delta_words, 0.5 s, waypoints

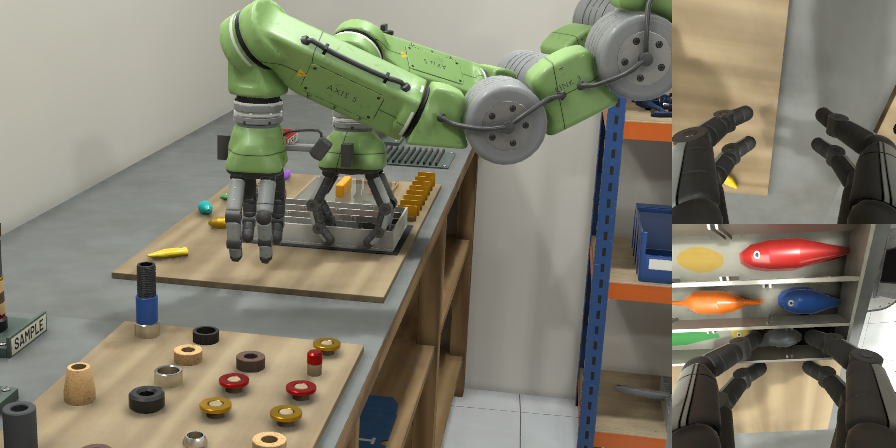R 33 430 1519, 1 100 -7, 98 -2 -21, 43, tips 18 -29 147, 18 29 147, -18 28 146, -18 -28 146. L -89 392 1341, 0 100 0, -10 0 -99, 63, tips 18 40 146, 18 -40 146, -18 -39 146, -18 39 146. Base. Camera 1262, 1 26 96, 100 -3 0

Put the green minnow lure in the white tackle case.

R right 17 up 13 near 2 tipnear 5 ccw 1 tipright 24 open 1t500500500i500500500m500501500r500499500 L right 0 open 1t500501500i500500500m500500500r500500500 B500500500
